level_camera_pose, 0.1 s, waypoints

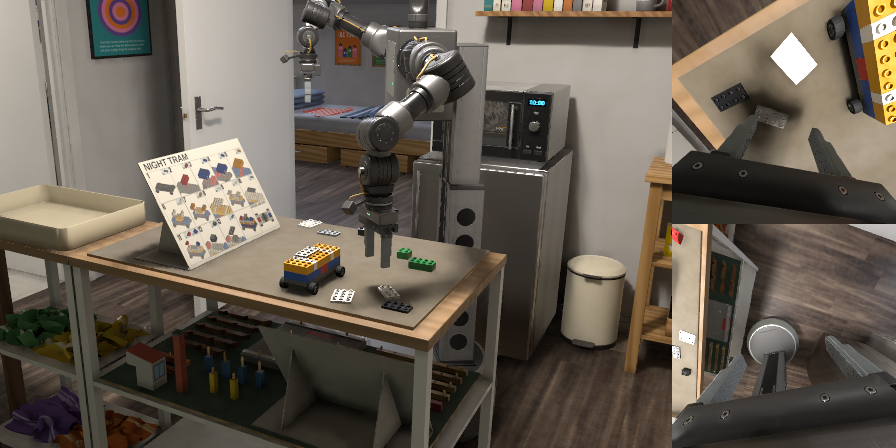R -99 286 2478, 0 100 0, -3 0 100, 110. L 98 540 1506, 0 100 0, -39 0 92, 72. Base. Camera 637, 0 29 96, 100 0 0
R475571869500600500497500600110 L524635626500600500461500592072 B500500500

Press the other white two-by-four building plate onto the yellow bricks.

R475572869 L531644623500600500472500596072
